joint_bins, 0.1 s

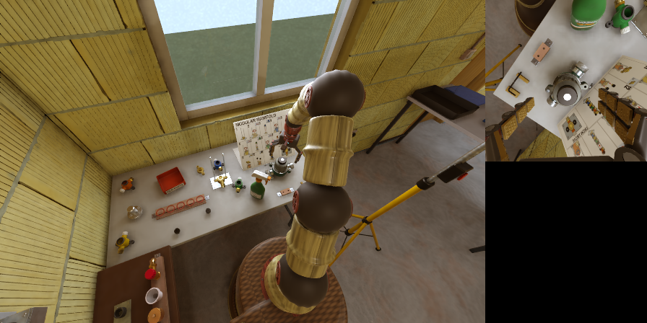R joints 30 31 9 100 0 39 19, 550 -295 158, 2 -1 -100, 75 66 1, 128. Torso joints 258. Base. Camera 47 160 943, 57 -23 -79, -38 -93 0

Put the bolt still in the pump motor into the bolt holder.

132 125 129 130 132 126 85 171 128 128 128 128
